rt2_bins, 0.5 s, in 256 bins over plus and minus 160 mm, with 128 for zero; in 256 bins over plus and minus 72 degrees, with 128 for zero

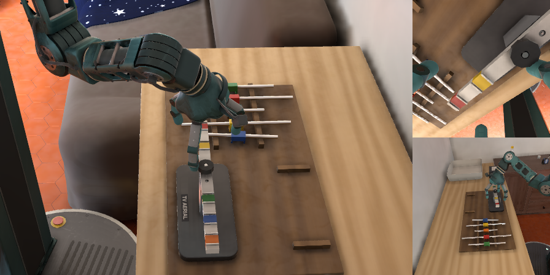R 442 -90 136, 0 16 -99, -88 -46 -7, 117, tips 0 -66 153, 59 34 152, -57 33 153. Camera 597 -924 916, -13 72 -68, 98 20 2

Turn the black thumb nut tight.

0 112 137 119 128 128 128 56 128 128 128 127 128 128 128 128 128
